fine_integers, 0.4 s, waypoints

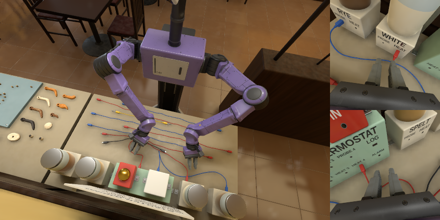R 568 -104 94, 66 -25 -71, -36 -93 -1, 21. L 578 243 93, 67 24 -70, 35 -94 1, 21. Base. Camera 745 72 993, -47 -6 -88, -21 98 5
56816,-10384,9358,27401,-5105,11372,2088,57819,24330,9263,-27425,-4920,-11422,2090,0,0,0

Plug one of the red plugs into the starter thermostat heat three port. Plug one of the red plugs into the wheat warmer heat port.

51660,-19429,8410,24088,-11014,9996,2088,52766,28078,8711,-23989,-11061,-9958,2090,15,0,-1
